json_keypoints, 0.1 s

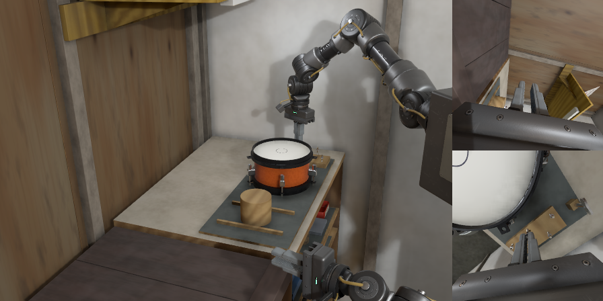R 171 -775 124, 1 0 -100, 32 -95 0, 4. L 618 -36 189, 51 -86 -2, 1 -1 100, 14. Camera 1016 764 821, -31 -87 -39, -94 35 -3
{"right": {"points": [170.1, -775.3, 243.6, 166.9, -763.6, 123.6, 174.6, -786.6, 123.6]}, "left": {"points": [557.3, 67.6, 191.4, 618.2, -36.1, 206.2, 617.9, -35.7, 172.7]}}

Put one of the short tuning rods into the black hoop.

{"right": {"points": [172.2, -774.4, 300.3, 167.5, -764.6, 180.4, 176.3, -782.6, 180.2]}, "left": {"points": [557.3, 67.9, 191.4, 618.3, -35.8, 206.2, 617.9, -35.3, 172.6]}}
